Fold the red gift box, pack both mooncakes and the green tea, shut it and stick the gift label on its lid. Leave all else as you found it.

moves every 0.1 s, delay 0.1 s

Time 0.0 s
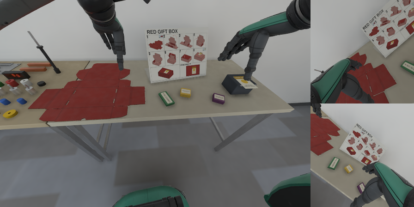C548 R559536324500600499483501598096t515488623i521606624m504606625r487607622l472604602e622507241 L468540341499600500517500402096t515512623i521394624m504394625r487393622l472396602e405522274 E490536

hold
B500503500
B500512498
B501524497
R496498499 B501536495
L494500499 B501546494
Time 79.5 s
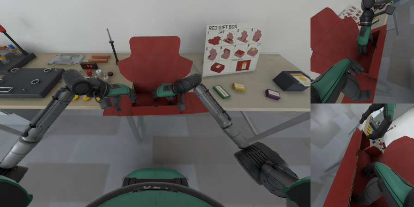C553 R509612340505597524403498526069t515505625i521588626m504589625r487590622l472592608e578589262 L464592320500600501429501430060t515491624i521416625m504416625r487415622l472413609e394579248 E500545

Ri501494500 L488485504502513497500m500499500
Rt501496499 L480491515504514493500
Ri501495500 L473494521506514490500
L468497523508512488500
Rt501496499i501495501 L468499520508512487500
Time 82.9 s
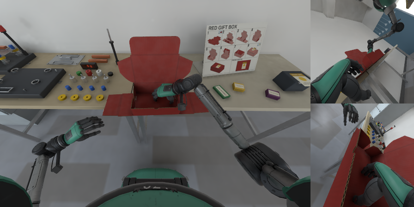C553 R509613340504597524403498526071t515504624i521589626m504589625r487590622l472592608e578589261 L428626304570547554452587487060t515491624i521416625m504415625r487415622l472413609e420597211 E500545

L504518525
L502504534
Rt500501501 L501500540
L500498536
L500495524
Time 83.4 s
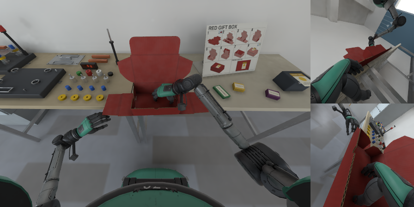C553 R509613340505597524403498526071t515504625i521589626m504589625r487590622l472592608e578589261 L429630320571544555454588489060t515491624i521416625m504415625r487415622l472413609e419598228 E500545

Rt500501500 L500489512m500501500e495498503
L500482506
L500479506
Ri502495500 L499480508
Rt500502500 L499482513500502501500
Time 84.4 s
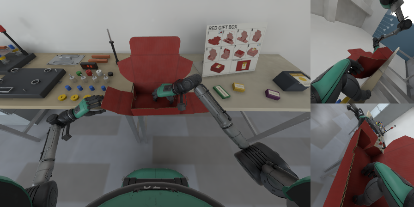C553 R509613340505597524404498526071t515504624i521590625m504589625r487590622l472592608e578589261 L430609330576549544449586493060t515491624i521416625m504416625r487415622l472413609e412595237 E500545

Ri501494501 L514468503493511504500m500498500
L517469501491513503500
L520472503491514503500
L524475508491515503500
L526479512492513503500
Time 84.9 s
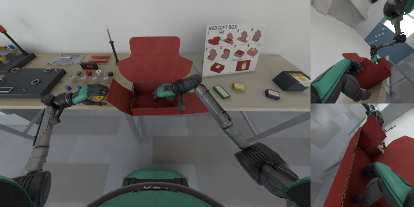C553 R509613340504597524403498526071t515504624i521590625m504589625r487590622l472592608e578589262 L439594331579559517441581494060t515491624i521416625m504416625r487415622l472413609e408590246 E500545

L527484514494510503500
L527488512497507503500e502493520
Rt500503500 L527491509499504502500
L527493507500502502500
L527496505500502502500
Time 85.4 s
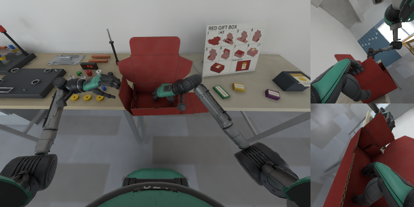C553 R509613340504597524403498526071t515504624i521590625m504589625r487590622l472592608e578589261 L453587335577563504437577497060t515491624i521416625m504415625r487415622l472413609e409588255 E500545

Ri501493501 L527499504500501502500i500499500m500501500
L527504503500500503500
L526509503500500504500
L525514502499500503500
L520518502499500504500
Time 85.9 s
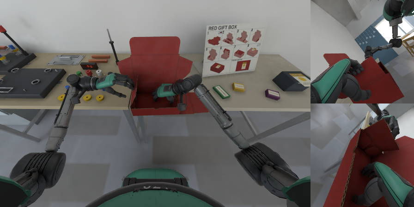C553 R509613340504597524403498526071t515504624i521589626m504589625r487590622l472592608e578589261 L466590336574567503433574498061t515491624i521415625m504416625r487415622l472413609e414589256 E500545

L515521502500500505500
L510519502500499509500
L507514502499499514500
L503508502499500513500m500503500
Rt500503501 Lm500503500
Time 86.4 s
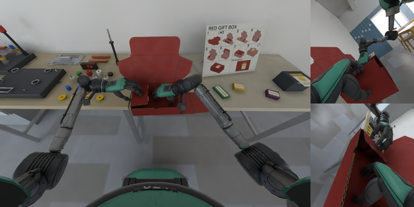C553 R509613340504597524403498526071t515504624i521590626m504589625r487590622l472592608e578589261 L471598336562579503421562497061t515491624i521415625m504414625r487415622l472413609e413589257 E500545

L500502502500500502500i500501500m500503500
Ri502493500
Lm500504500
hold
hold
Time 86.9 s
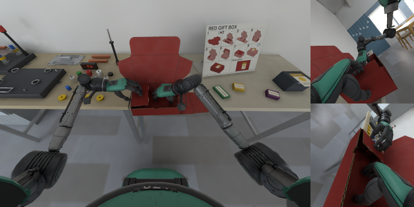C553 R509613340505597524404498526070t515504625i521590625m504589625r487590622l472592608e578589262 L471598336560580503420561497061t515491624i521416625m504415626r487415622l472413609e413589257 E500545

hold
Lm500504499
Rt500503500 L501501501499500502500t500496500m500501500r500504500l500504500
L503503501499500505500t500491500r500509500l500510500
Ri501492501 L504506501499500508500t500488500m500499500r500512500l500512500
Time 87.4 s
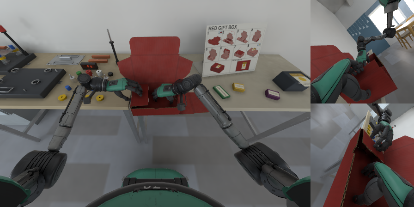C553 R509613340505597524404498526071t515504625i521589625m504589625r487590622l472592608e578589262 L471598336558581503419558497057t515487625i521416625m504415625r487419622l472418609e413589257 E500545

L504508501499500509500t500496500i500503500m500502500r500502500l500501500
L504509501499500510500t500498500i500504500r500501500
L504511502499500511500t501496499i500506500m500505500r500502500l500498500
L503512502499500513500r500502500l500502500
Rt501504499 L503511502499500514500t500495499i500504500m500504500l500504500
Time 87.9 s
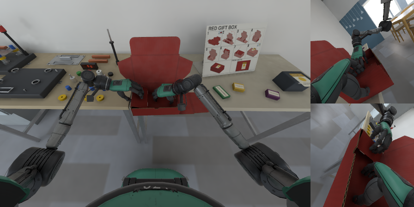C553 R509613340504597524404498526071t515504625i521589625m504589625r487590622l472592608e578589262 L472602336542591503409542496047t515482624i521420625m504419625r487422622l472421609e411586259 E500545

L504511501499500514500t500495500i500504500m500503500r500502500
L504510501499500514500i500504500m500503500l500503500
L503510501499500514500t500495500
Rt501502501 L503510502499500514500t500494500i500503500m500502500r500502500l500502500
L503509501499500512500t500492499i500504500m500503500l500502500
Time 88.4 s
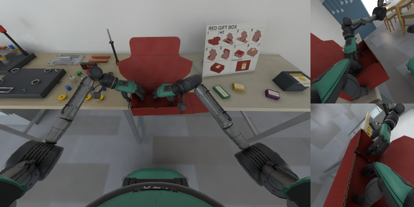C553 R509613340504597524403497526069t515505624i521589625m504589625r487590622l472592608e578589261 L472607336518598501402518495041t515479624i521424625m504423625r487424622l472425609e410583263 E500545

L502507501499500508500t500491498i500505499m500504499l500502500
Ri502493500 L501505501499500505500t501490498i500506499m500504499r500502500l500502500
Lt501490498i500506499l500502500
Rt501501500 Lt501490498m500503500r500502499
Lt501488498i500505500m500503500r500502499l500502500
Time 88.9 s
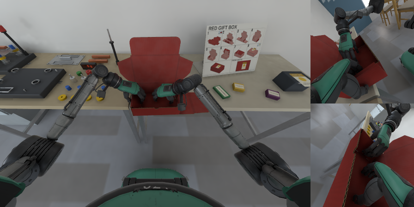C553 R509613340505597524404498526069t515505624i521589625m504589625r487590622l472592608e578589262 L472608336509600501401509495033t515476623i521428625m504427624r487427622l472428609e410582265 E500545

Rt501501501 Lt501487498i500505500
Lt501486497i500506499m500503499r500501500l500502500
L503502501
Lt501492499i500503499m500501500
Lt501496500i500501500m500500501
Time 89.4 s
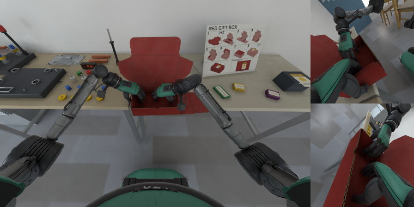C553 R510613340505597524404498526069t515505625i521589625m504589625r487590622l472592608e578589262 L471608336509600501400509495029t515474623i521431625m504430624r487429621l472430609e410582265 E500545

Rt501500500i501494501 Lt501490498i500503499m500501500
L502502501t502479494i499508498m500504499r500502500
L500502501t502478493
Lt502477493i500509498m500505499l500502500
Rt501501500 L501501501t502479493i500510498m500505499r500502500l500503500
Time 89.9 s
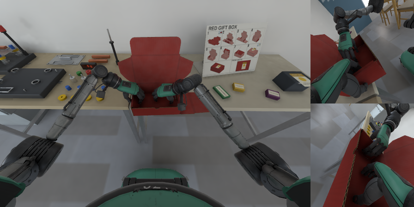C553 R510613340504597524403498526070t515504625i521587625m504589625r487590622l472592608e578589261 L471609336508600501400508495020t515468622i521434624m504433624r487430621l472431609e410582265 E500545

Li500510498
Rt501501499i502497501 L501500501t503480493i499511497m500505499r500502500l501502500
L501500501500501499500t503478492i499511497m500505499r500502500l501502500
L500500501500501498500t503477492i500512497m500505499r500502500l500502500
Rt501501500i502498500 L500500501500500497500t503476491i500513497m500506499r500503500l500502500
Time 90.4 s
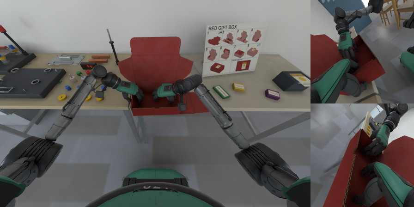C553 R510613340504597524403497526069t515504624i521587626m504589625r487590622l472592608e578589261 L470609336509600501401509496014t515466622i521437624m504436624r487434621l473435609e409582264 E500545

L500500501500500496500t503475490i500514496m500507498l500503500
L500499501500500496500t503474489i499514495m500507497r500503500l500503500
Rt501501501i502499501 L499499501500500495500t503474489i499514495m500507498r500503499l500503500
L500498501500500494500t503474488i499513495m500506498r500503499
L500497501500500494500t503475488i499513495m501506498r500503500l500502500
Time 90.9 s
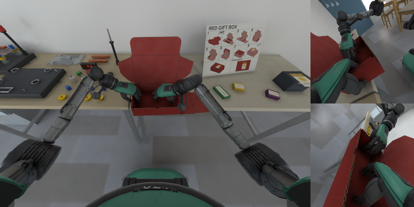C553 R510613340504597524403497526069t515504624i521587626m504589625r487590622l472592608e578589261 L468609336516599501401516495004t515460622i521442624m504441623r487438620l472438610e409583262 E500545

Ri502500500 L500496501500500495500t504473487i500515494m501507497l501503499
L499496501500500495500t504472486i500516494m501508497l501504499
Ri502500500 Li499517494m500509497r501503499
Lt504471485i498517493r501504499
Ri502501501 Lm500509496
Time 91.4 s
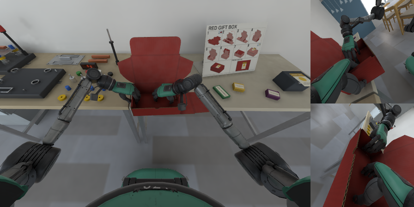C553 R510613340504597524403498526069t515505625i521588625m504589625r487590622l472592608e578589261 L468608336522598500402522496004t515460622i519442625m504441624r488440621l472438609e408584261 E500545

hold
Rt501500500i501501501 Lt503480492i501511496m500506498r500502499l501502499
Lt501495498i500503499m500501499r500501500l500501500
Rt501499500 Lt500501500i500499500m500499500r500499500l500499500
Ri502502500 Li499498500m500498500r500498500l500498500
Lt500501499i500498500m500498500r500497500l500497500
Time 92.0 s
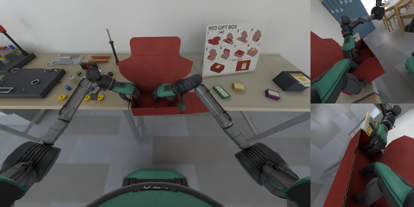C553 R510613340504597524403498526069t515505624i521588626m504589625r487590622l472592608e578589261 L468608336522597501403522496008t515463623i519441625m504440624r488440621l472438610e408584261 E500545

Li500498500m500498500r500497500l500497500
Rt501498500 L500502501500500500500t500508500i500494500m500494500r500494500l500493500
Ri502502499 Lt500509501i501494500
Lt500507502m500496501l500497500
Lt500504501
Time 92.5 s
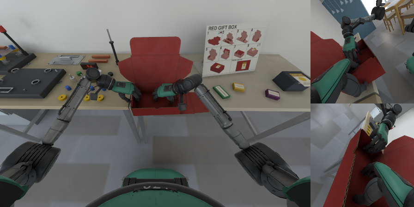C553 R510613340505597524403498526069t515505624i521589625m504589625r487590622l472592608e578589262 L468607336522597501403522496022t515471623i520434625m504434625r488433621l472430609e408584261 E500545

Rt502497500i502502500 Lt500502501
Li501500500
Ri502503501 L500500501
L499496501500500502500
L499492502499500505500
L501489502499500511500
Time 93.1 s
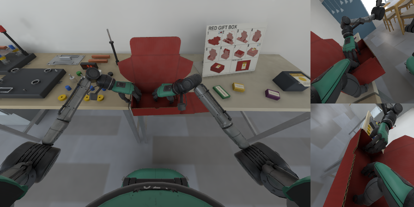C553 R510613340505597524403498526069t515505624i521589625m504589625r487590622l472592608e578589261 L468606336520598502402521496026t515474624i521433625m504433625r488432621l472430610e408583262 E500545

Rt502496500 L503486502499500515500
L502480502499500514500
L501475502499500509500
L499469501
Ri502504501 L496470501500500501500
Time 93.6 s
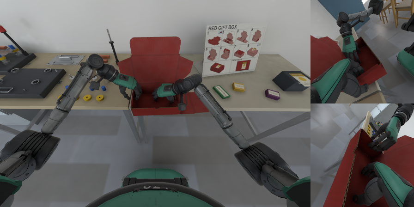C553 R510613340505597524403498526069t515505624i521589625m504589625r487590622l472592608e578589261 L468598336501600500400501495026t515474624i521433625m504433625r488432621l472430610e408578269 E500545

L490482501
Rt501497500 L488496501
L491509501
L497514502
Ri502504499 L500515502
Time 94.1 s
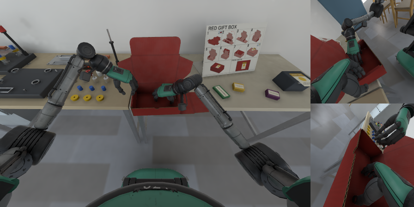C553 R510613340504597524403497526071t516503625i521589626m504589625r487590622l472592608e578589261 L464592336500600500400500495026t515474624i521433625m504433625r488432621l472430610e406576270 E500545

Rt501499500 L501514501i500499501
Ri502504499 L501515501
L502516502i500496502m500497501
L503517502
L503517502i500492503m500495502
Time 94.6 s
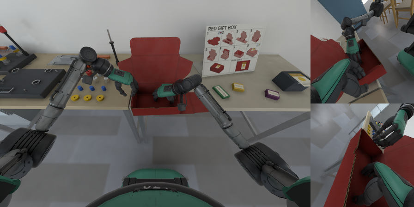C553 R510613341505597524404498526071t515504625i520590625m504589625r487590622l472592608e578589262 L465593337502600501400502495022t515474624i521438624m504436624r488432621l472430610e406577270 E500545

L502517502i500490503m500494502
Rt501499499 Li500488504m500492503
Ri503503500 Li500486504m500491503
Li499484504m500490504
Li499482504m500490504
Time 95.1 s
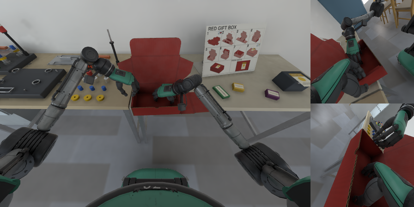C553 R510613341505597524404498526071t515503624i520590625m504589625r487590622l472592608e578589262 L466593337502600501400502495020t515474624i521440623m504437623r488432621l472430610e407577270 E500545

Rt502500501i503502501 Li499481504m500489504
L500517502i500479504m500489504
Li500478504m500488504
Ri504502500 Li500477504
Li500477504m500488505
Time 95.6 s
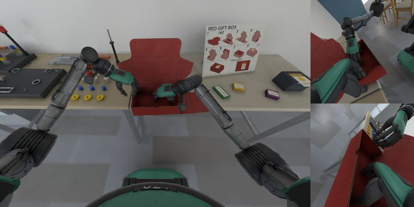C553 R510613341504597525404498526071t515503624i520589626m504589625r487590622l472592608e578589262 L465593337502600501400502495022t515474624i521438623m504434624r488432621l472430610e407577270 E500545

Rt502501500 Li500476504
Li500476504
Li500476503m499489504
Li500476503
L501510502t500505500i500470501m499484503r500495501l500495500
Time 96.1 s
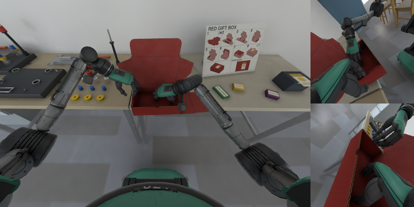C553 R510613341505597525404498526071t515503624i521590625m504589625r487590622l472592608e578589262 L465593337502600501400502495025t515474624i521436625m504432625r488432621l472430610e407577270 E500545

Rt502502500 L499495502t500511500i499463499m499479502r500489501l500489500
L496481502t500515500i500476497m500491497r500487500l501488500
L493473501499499501500t500512500i500503499m500498497r500488500l500488499
L490479501497496500500i501513501m501502498
Rt500502501 L489484503494493499500
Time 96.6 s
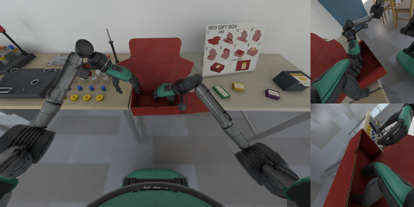C553 R510613340505597524404498526071t516504624i522590625m504589625r487590622l472592608e578589261 L463586336500600499400500494063t514489625i521407625m504414626r488417622l473415609e405573272 E500545

L488488504491489498500i500506500l500499500
Ri502501501 L487490504489486498500
L487492505488485498500
Rt500503500 L488493505488485497500
L488495505488485496500
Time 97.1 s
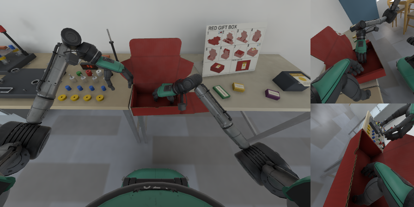C553 R510613340504597524404498526071t516504625i522589626m504589625r487590622l472592608e578589261 L457579336506598483404501472060t514490624i521416625m504415625r488415622l473413609e404571273 E500545

Rt499503500 L488496505488485496500
Ri502501500 L489496505488485496500
L489496505488485495500
L489497506489485494500
L489497506490485493500
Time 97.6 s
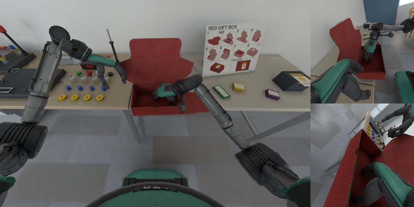C553 R510613340504597524404498526071t515504625i521589626m504589625r487590622l472592608e578589261 L452576338521592466415500447060t514490624i521416625m504415625r488415622l473413609e402571272 E500545

Ri502501500 L490496507491486492500
L490497509492487491500
Rt499504500 L490497511492487491500
Ri502501500 L490497513492486491500
L491498515492485490500
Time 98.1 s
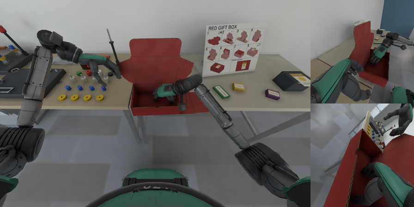C553 R510613340504597524404498526070t515504624i521589625m504589625r487590622l472592608e578589261 L447573341544581461432502427060t514490624i521416625m504415625r488415622l473413609e401572269 E500545

L492498516492485490500
Rt500503500i501501500 L492499517493485490500
L492499519493485490500
L492500520493485490500
Ri502500500 L493500521494485490500
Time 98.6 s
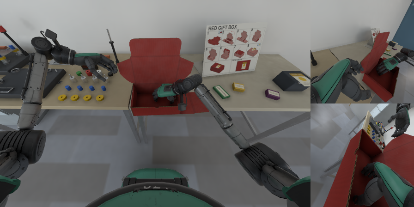C553 R510613340505597524404498526070t514504624i521590625m504589625r487590622l472592608e578589261 L444571350568565466454502411060t514490624i521416625m504415625r488415622l473413609e403574268 E500545

Rt501503500 L494501522495484489500
L494501522496484489500
Ri502500501 L496501517497488492500
L498501509498494496500
hold
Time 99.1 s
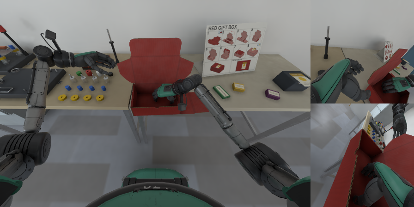C553 R510613340505597524403498526070t514504624i521589625m504589625r487590622l472592608e578589261 L442570359584550481478500403060t514490624i521416625m504415625r488415622l473413609e405577267 E500545

Rt501504501i502500501
hold
Rt502504501 L501504512500495500500
L502510531500488500500
L509512537500486500500
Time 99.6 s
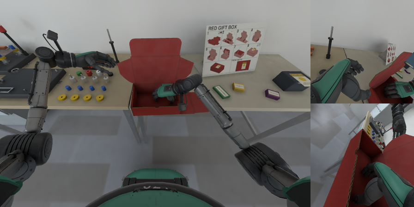C553 R510613340505597524403498526070t514504625i521589625m504589625r487590622l472592608e578589262 L442572365586550488486500401060t514490624i521416625m504415625r488415622l473413609e406577269 E500545

L521509528500490500500
L529505513500494500500
L529502501
Rt502503500 L521503487
L510504474
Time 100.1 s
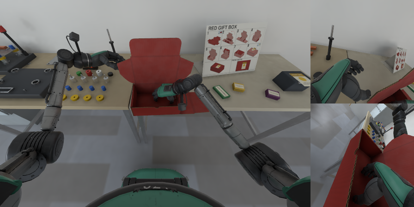C553 R510613340504597524403498526070t515504625i521589626m504589625r487590622l472592608e578589261 L454574370587550497496500400060t514490624i521416625m504415625r488415622l473413609e411581268 E500545

L504505465
Ri502500500 L504505462t501501500
L510503467
L517501475499502500500t501505500
L524499488t501506500
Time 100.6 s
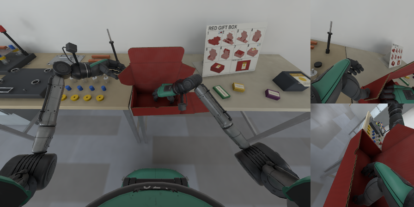C553 R510613340504597524403498526070t515504624i521589625m504589625r487590622l472592608e578589261 L459575353586550497496500400056t514486624i521416625m504415625r488415622l473413609e408588253 E500545

Rt502504500 L529496501500501500500t502507500
L524495508t502507500
L513498506500499500500
Ri502500501
hold
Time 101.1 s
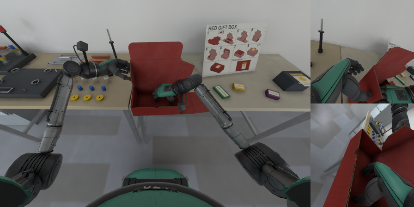C553 R510613340504597524403498526070t515504624i521589625m504589625r487590622l472592608e578589261 L468574353586550496496501400063t515493624i521416625m504415625r488415622l473413609e411588256 E500545

L500501502t502501500
Rt502503500 L503501504t501495500i500505500m500505500r500505500l500506500
L507501508t500494500
L510501510i500505500m500505500r500505500l500505500
L511501510500498500500t500494500i500505500m500505500r500505500l500505500
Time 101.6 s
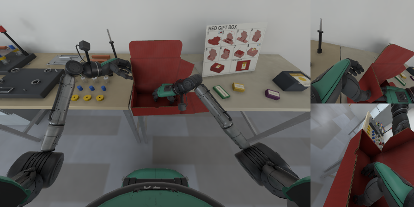C553 R510613340504597524403497526069t515505624i521589626m504589625r487590622l472592608e578589261 L470574355586550496495500400055t515491624i521421625m504420625r488420622l473419609e412588258 E500545

L511501509i500505500m500505500r500505500l500506500
L510502508500497500500t500495500i500505500m500505500r500505500l500505500
Rt502502501i502501500 L508501508499497500500t500495500i500505500m500505500r500506500l500505500
L507501506500497500500t500500501i500505500m500505500r500506500l500505500
L507502505500497500500t500501500i500505500m500505500r500506500l500505500
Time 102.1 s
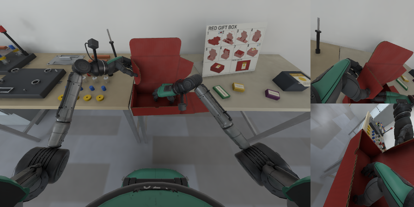C553 R510613340504597524403498526069t515505624i521589625m504589625r487590622l472592608e578589261 L475574359587550500500500400043t515486624i521429625m504428625r488429622l473427609e415588260 E500545

L506502504i500505500m500505500r500506500l500505500
L505501503500498500500i500505500m500505500r500506500l500505500
L503501502500497500500i500505500m500505500r500506500l500505500
Li500505500m499505500r500506500l500505500
Rt502501500 Li500505500m499505500r500506500l500505500
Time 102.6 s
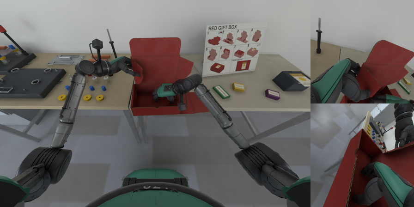C553 R510613340505597524403498526069t515505625i521589625m504589625r487590622l472592608e578589262 L477574359586550503504500400037t514488624i521437626m504436625r488438622l473435609e416589260 E500545

Ri501501501 L501501502i500505500m500505500r500506500l499504500
Li500506500m500505500r500506499l500504500
Li500506500m500505500r500506499l500505500
Li500506500m500505500r500501500l500505500
Li500500499m500506499l500505500
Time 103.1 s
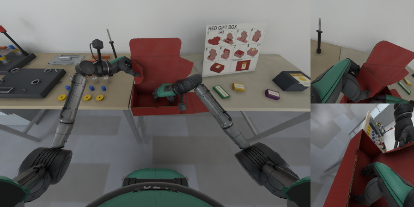C553 R510613340504597524403498526069t515505624i521589626m504589625r487590622l472592608e578589261 L477574359586550504504501400031t513490624i521444626m504444626r488445622l473443609e416589260 E500545

Ri502502500 Lm500506499l500504500
Rt503501500 Lt502485499i500506498m500501499r500502499l500505500
Ri502502499 Lt503477497i500510497m501502498
Rt503500500 Lt503473496i499513496m501504497r500503499
Lt501482497i499511496l501502499
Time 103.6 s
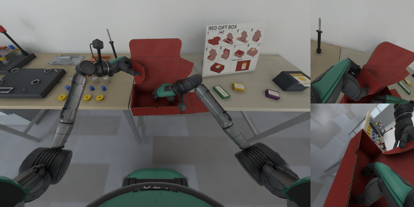C553 R510613340505597524403498526070t515505624i521589625m504589625r487590622l472592608e578589261 L477574359586550504504500400011t515474623i521449624m504447624r488447621l472449609e416589259 E500545

Lt500487498i499514496m500506499l500501500
Lt499494499m500505500
Ri501501501 Lt499497500i499510497
L500501501t499493499i498509496m500503500
Lt500489497l500501500
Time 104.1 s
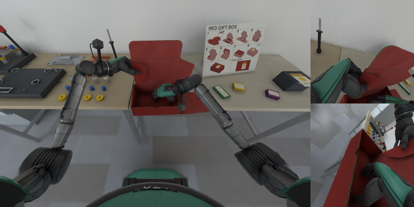C553 R510613340504597524403498526070t515505624i521589625m504589625r487590622l472592608e578589261 L477574359586550504504500400004t515473624i521456623m504453624r488448621l473450609e416589259 E500545

Rt502500501 Lt500489497i498506497
hold
hold
hold
Rt503499500 Lt499488497m500505498
hold
